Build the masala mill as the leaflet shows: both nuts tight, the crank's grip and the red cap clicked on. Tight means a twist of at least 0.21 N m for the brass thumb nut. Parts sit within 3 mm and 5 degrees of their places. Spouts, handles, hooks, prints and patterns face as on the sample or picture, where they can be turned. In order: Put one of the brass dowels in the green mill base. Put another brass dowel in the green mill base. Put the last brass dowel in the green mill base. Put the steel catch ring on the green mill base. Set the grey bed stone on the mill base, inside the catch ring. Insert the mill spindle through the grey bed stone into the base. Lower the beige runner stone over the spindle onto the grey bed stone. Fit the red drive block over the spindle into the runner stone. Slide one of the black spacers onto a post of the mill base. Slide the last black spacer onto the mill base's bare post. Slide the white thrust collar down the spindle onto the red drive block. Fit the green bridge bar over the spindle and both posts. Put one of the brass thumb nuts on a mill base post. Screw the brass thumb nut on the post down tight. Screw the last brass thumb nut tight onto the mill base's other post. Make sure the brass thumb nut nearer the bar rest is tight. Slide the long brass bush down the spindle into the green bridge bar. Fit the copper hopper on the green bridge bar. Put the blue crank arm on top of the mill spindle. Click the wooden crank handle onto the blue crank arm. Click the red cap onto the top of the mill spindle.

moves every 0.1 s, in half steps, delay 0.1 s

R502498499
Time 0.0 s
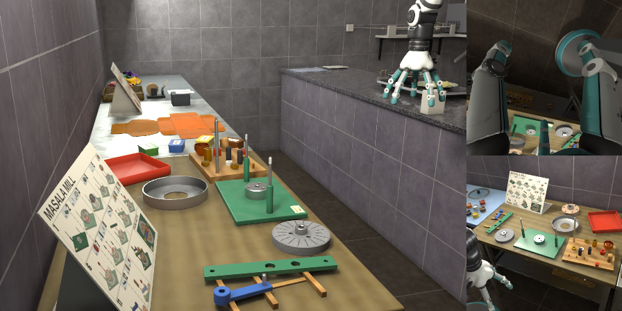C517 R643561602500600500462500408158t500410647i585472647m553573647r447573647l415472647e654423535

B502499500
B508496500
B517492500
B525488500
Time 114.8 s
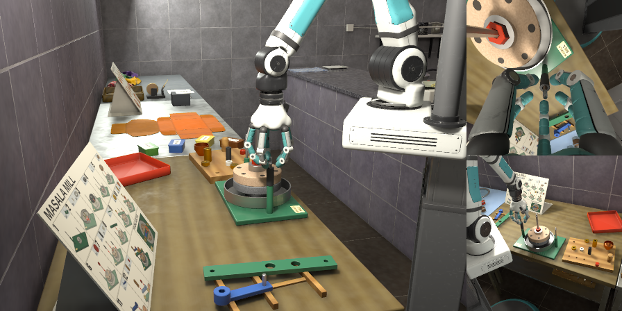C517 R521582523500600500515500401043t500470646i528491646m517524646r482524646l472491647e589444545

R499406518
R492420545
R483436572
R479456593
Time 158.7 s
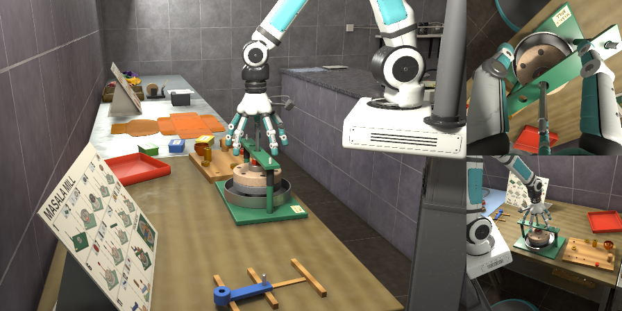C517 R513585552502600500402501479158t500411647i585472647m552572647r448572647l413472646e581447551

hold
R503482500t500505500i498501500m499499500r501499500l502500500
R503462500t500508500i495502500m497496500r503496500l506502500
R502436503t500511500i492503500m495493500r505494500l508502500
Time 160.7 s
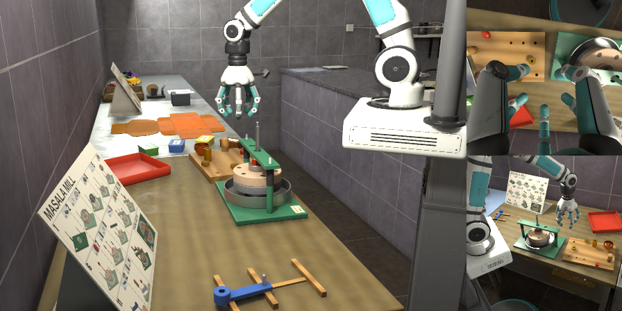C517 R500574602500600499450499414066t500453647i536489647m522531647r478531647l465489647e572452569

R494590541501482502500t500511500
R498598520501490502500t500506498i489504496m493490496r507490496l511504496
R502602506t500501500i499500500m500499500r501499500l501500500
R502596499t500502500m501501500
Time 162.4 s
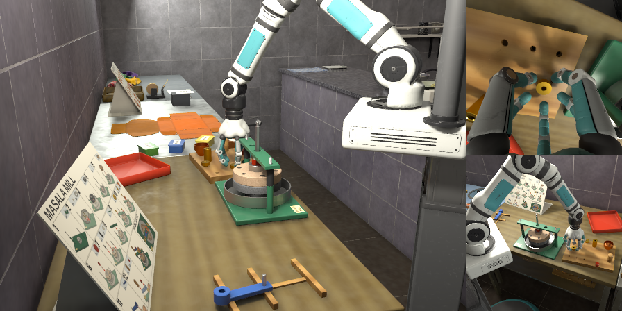C517 R498617609500600500460500408046t500469646i529491647m518525646r482524647l470491647e551471582

R501514502t500504500i495502500m497496500r504496500l505501500
R501510502t500504500i495502500m497496500r504496500l505501500
Rt500504500i494502500m497496500r503495500l505502500
R503500500t500504500i494502499m497496500r503495499l505502500
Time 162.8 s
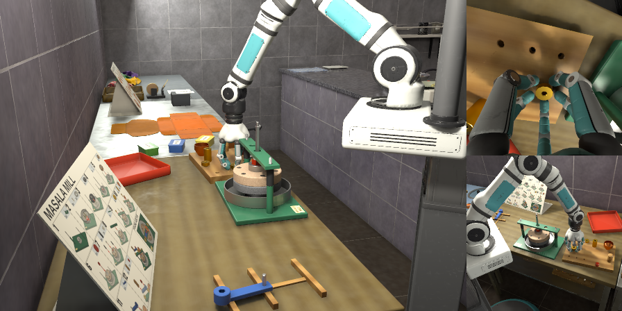C517 R498619609500600500460500408035t500473646i524493647m515521647r486520647l476492647e550473582

Rt500504500i494502500m497496500r503495500l505502500
Rt500504500i495501500m497496500r503495500l505502500
Rt500504500i499500500m497496500r501500500l505502500
Rt500504500i500500499m498498500r500500499l501500499
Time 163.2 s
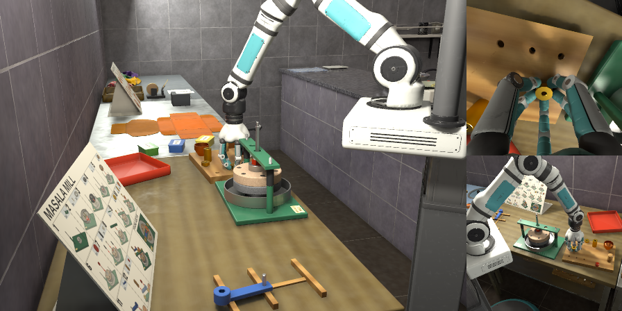C517 R498619609500600500460500408027t500478647i520494648m513517647r487517648l479493648e550473582

R503498500t500502499i493502497m497496498r504494497l506502497
R503484500t500506496i486505493m493490493r509488493l512504493
R502464499t500511493i480506489m489485489r513483489l519506489
R502438499t500512493i480507489m489485489r512483489l520506489
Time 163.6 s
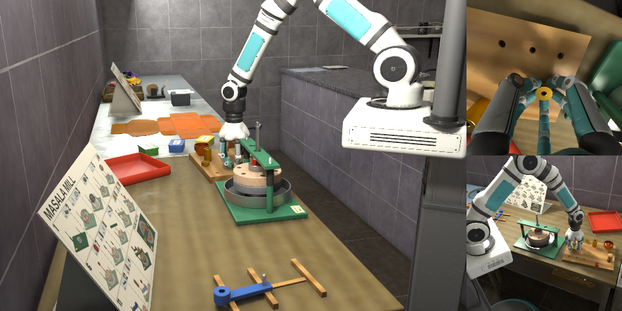C517 R498616609500600500460500408024t500479646i519493647m512516646r488515647l480494647e551471581

R503416500t500512494m489486490r512484489
R503400498500498500500
R506396488500496500500l519506490
R509402470500488500500i481507489
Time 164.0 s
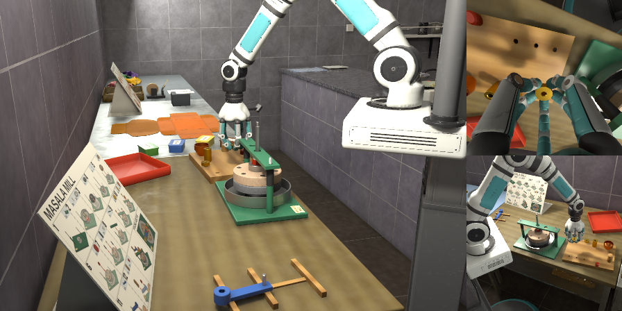C517 R498596608499600500461500408024t500479646i519494647m511516646r488515647l481494647e562460575

R514408453500480500500
R517414438499474498500
R518420430499472498500
R520430426499468498500
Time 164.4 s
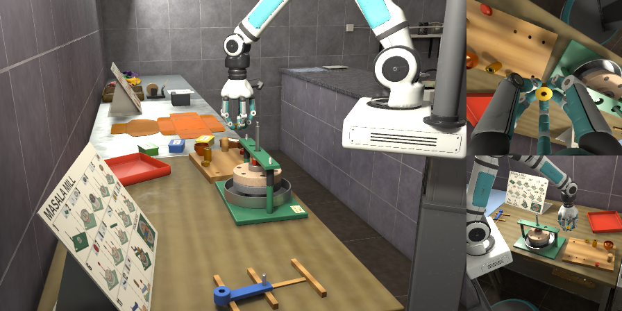C517 R501577595499600500478500402024t500479646i519494647m511516646r488515647l481494647e575450565

R522436421500466500500
R524442417500466500500
R524448415499464498500
R524458415499464498500
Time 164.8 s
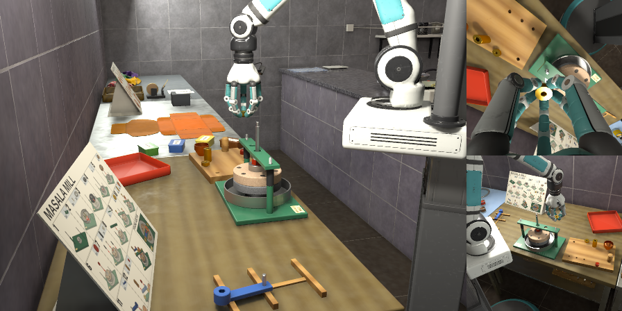C517 R506565577500600501505501400024t500479646i519494647m511516646r488515647l481494647e588445556

R523466416499464498500
R524474415497464500500
R524480415497464500500
R523488416500464500500
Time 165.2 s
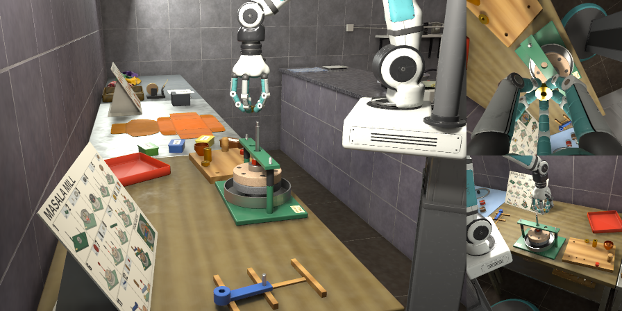C517 R511559558500600500531500405024t500479646i519494647m511516646r488515647l481494647e598443552

R523494416500464500500i482508490m490486491l519505489
R523504416497464500500
R523514416497464500500
R523526416497466500500
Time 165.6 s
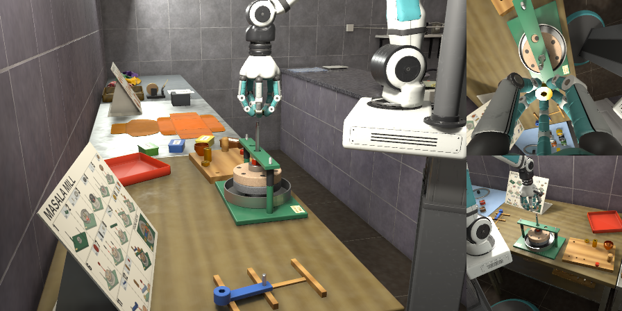C517 R516560540500600501556501417024t500479646i519494647m512516646r488515647l481494647e602442550

R523538419499466498500
R520552431500470500500
R515560445498476501500
R511552469497486500500
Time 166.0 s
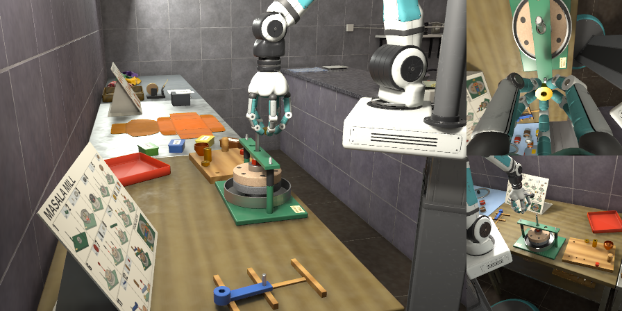C517 R520571524500600501573501432024t500479646i519494647m512516646r488515647l481494647e596443547

R506536488
R502520499498500501500
R501510502
R501504502
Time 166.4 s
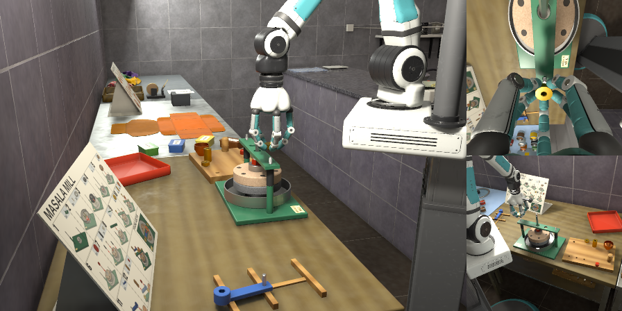C517 R521577522500600500574500433024t500479646i519494647m512516646r488515647l481494647e592444545

hold
hold
Ri481507489m491485490r512485490l519505489
hold
R504504502
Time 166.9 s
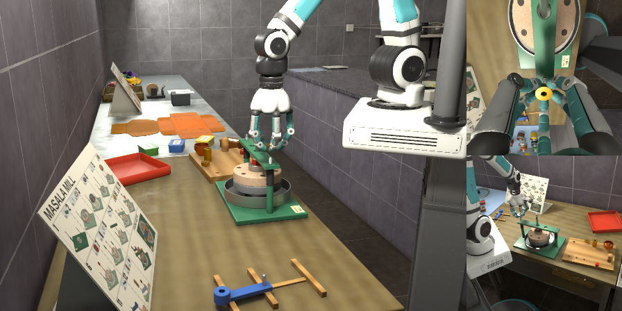C517 R521577522500600500574500433024t500479646i519494647m512516646r488515647l481494647e591444545

R504512502
R504518502
R504518502
R502516503
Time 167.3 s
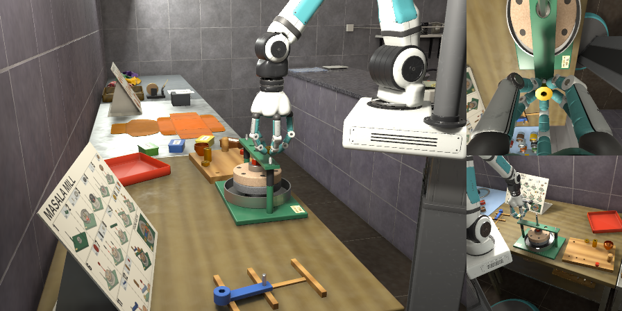C517 R521580522500600500574500433024t500479646i519494647m512515646r489515647l481494647e589445544

R502514503
R501508502
R503502500
hold
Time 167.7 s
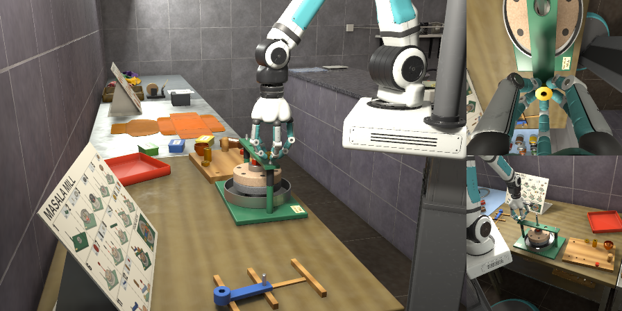C517 R521583522500600500574500433024t500479646i519494647m512515646r489515647l481494647e587445544

Ri481508489m489486490
hold
R501498502
R501506502
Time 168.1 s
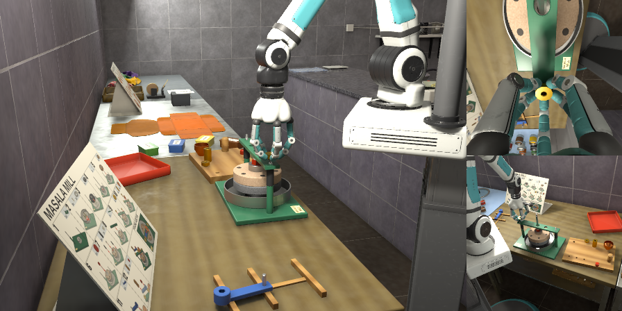C517 R521583522500600500574500433024t500479646i519494647m512516646r489515647l481494647e587445544

R501512502
R501510502500510500500
R501502502500526500500
R501502502498548501500
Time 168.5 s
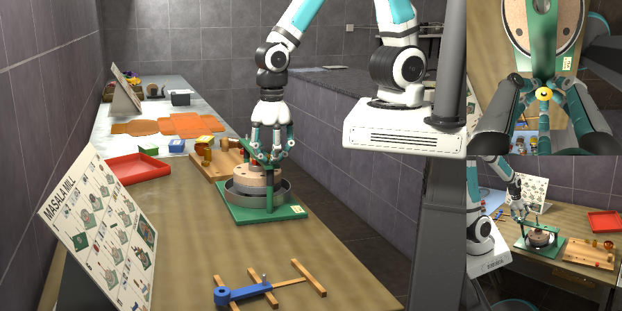C517 R521585522500600500571500429024t500479646i519494647m512516646r489515647l481494646e586446543

R501502502500566500500
R501502502500576500500
R501502502500580500500
R501502502500584500500
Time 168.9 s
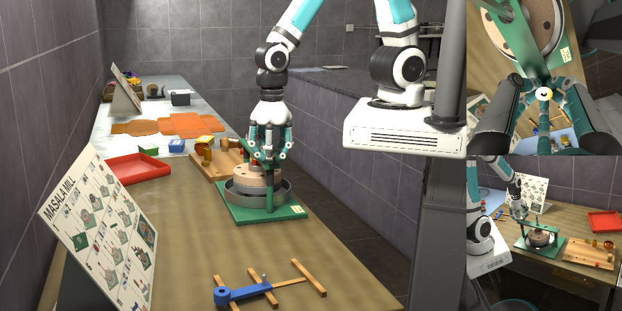C517 R521585522500600500529500404024t500479646i519494647m512516646r489515647l481494646e586446543

R501502502500584500500
R501502502500582500500
R501502502500578500500
R501502502500560500500
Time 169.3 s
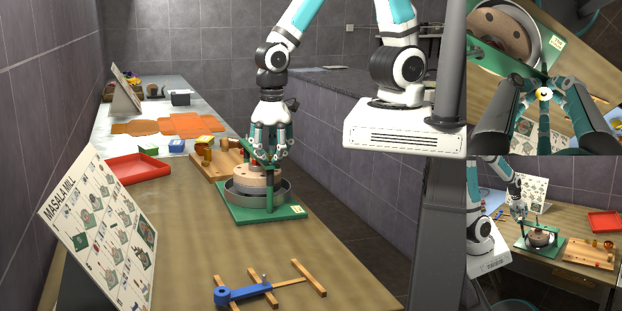C517 R521585522500600500469500405024t500479646i519494647m512516646r489515647l481494646e585446543

R502502503500536500500
R504502502500516500500
Ri481509489r510485490l519504489
hold
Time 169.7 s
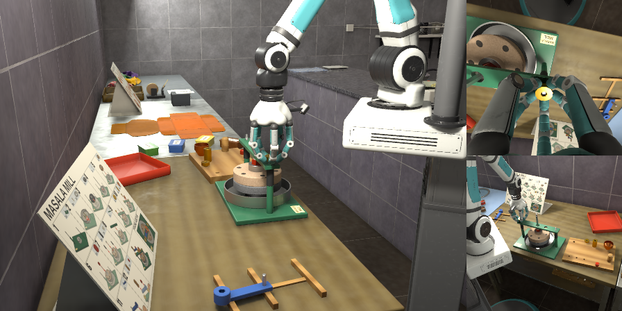C517 R521585522500600500448500415024t500479646i519494647m512516646r489515647l481494646e585446543

hold
R501502502t500506497i490504495m495492496r506492496l510502495
Rt500501500i500499500m500499500r501500500l500501500
Rt500499500m501500500r500501500l499500500
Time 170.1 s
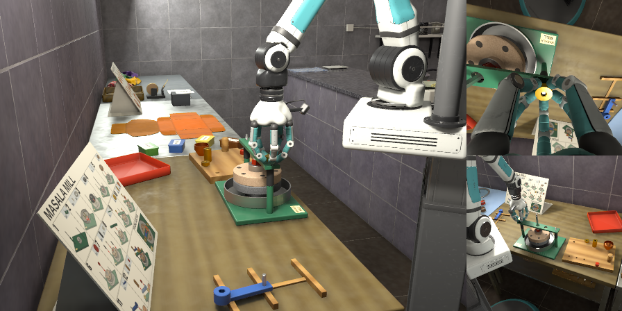C517 R521585522500600500448500415026t500478646i520493647m512517647r487516647l479493647e585446543

Ri501500500m500501500
Rt500499499m500501499r500501499l500500499
Ri501500500m501501500l499500500
Rt500495500i505499500m503504500r497505500l495499500
Rt500490501i511497499m506509500r493510500l490497500
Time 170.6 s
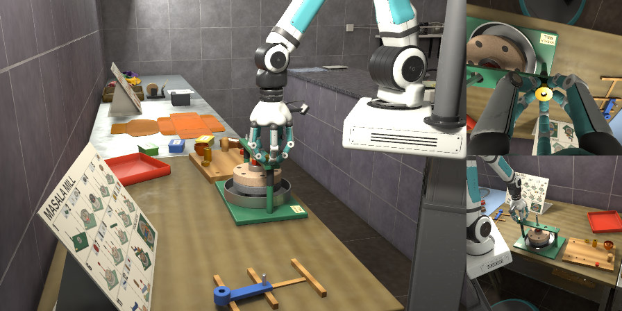C517 R521585522500600500448500415030t500476646i522493647m513518646r487518646l478493647e585446543

Rt500487501i513496499m507510500r492511500l488496500
Rt500488500i512496499m507510500r492511500l488496500
Rt500493500i508497500m505507500
Rt500498500
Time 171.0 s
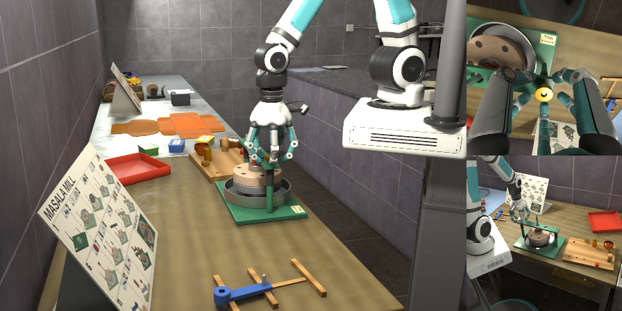C517 R521585522500600500448500415058t500462646i535489646m521529646r478530647l465489647e585446543

hold
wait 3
R500498500
R497498500
R501498492
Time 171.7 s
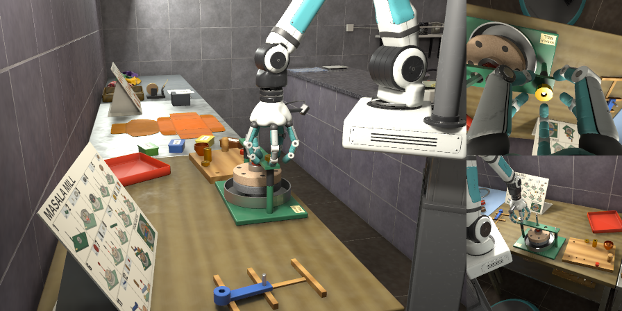C517 R521585522500600500448500415061t500462646i537488646m522531646r477531647l463488647e585446543

R507500479
R522500480
R547498491
R548498519
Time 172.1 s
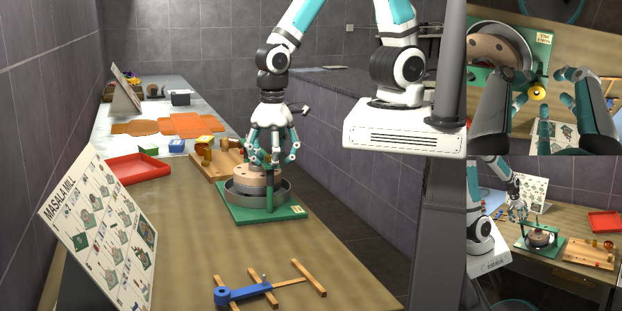C517 R523585519500600501447500415061t500462646i537488646m522531646r477531647l463488647e588445543

R527498550
R491500560l505500499
R460500552r499495499
R443500527r502490498l501500500
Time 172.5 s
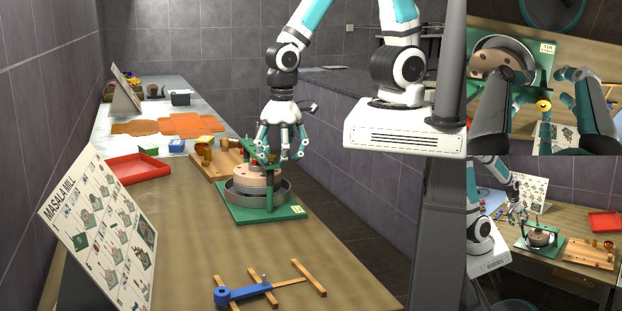C517 R526585527500600500448500415065t500462646i537488646m522531646r476538648l463488647e588445545

R436498489r501495499
R448500460m492497499r500498500
R477502442m492498499
R510498439i498505500m498500500r500501500
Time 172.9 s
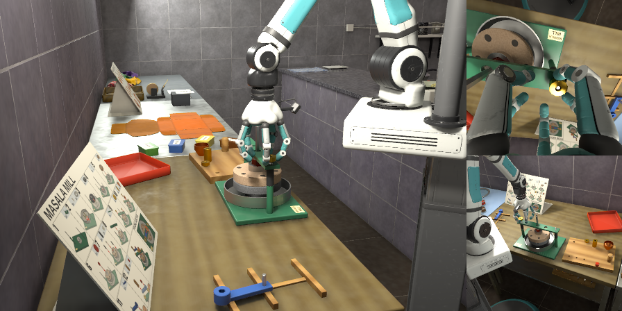C517 R515585524501600500448501415061t500462646i541481647m524531646r477531646l464488647e580447542

R542498449i494507499
R564498478
R567498508t500508499i499501500
R551500542
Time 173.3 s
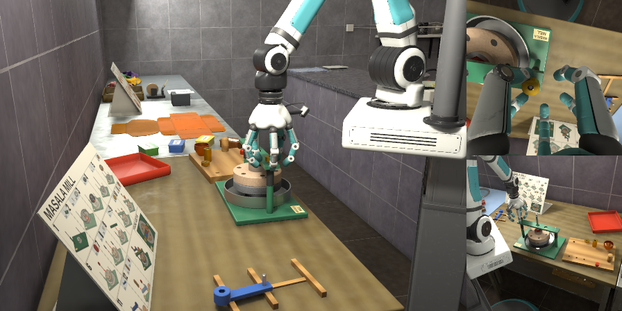C517 R523585516499600501448500415062t500461647i536489647m522531646r477531646l460490647e587445542

R529500566t500501500l507498499
R493500566t500499500l509498498
R460500552r499495500l503500499
R444500526r502490499l501499500
